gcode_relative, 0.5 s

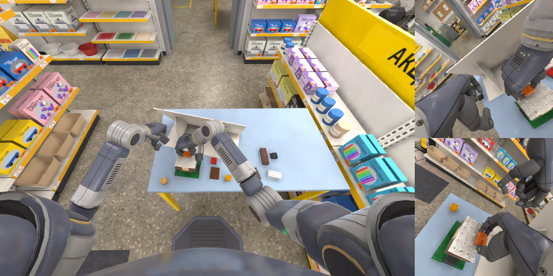R 441 98 875, 1 0 -100, 19 98 1, 25, tips 14 28 124, 24 67 125, 6 69 125, -10 43 56, -22 42 51. L 462 201 953, 1 0 -100, -98 19 -1, 24, tips 17 -20 107, 17 -74 108, 6 -44 74, -9 -41 66, -21 -39 60. Base. Head 0 56. Camera 103 1 1513, 56 0 -83, 0 -100 0

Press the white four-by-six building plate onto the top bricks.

T1 G91 G1 X-2.0 Y0.0 Z-3.7 A-0.3 B-0.7 C0.0 S10.5
T2 G91 G1 X0.0 Y0.0 Z0.0 A0.0 B0.0 C0.0 S23.6
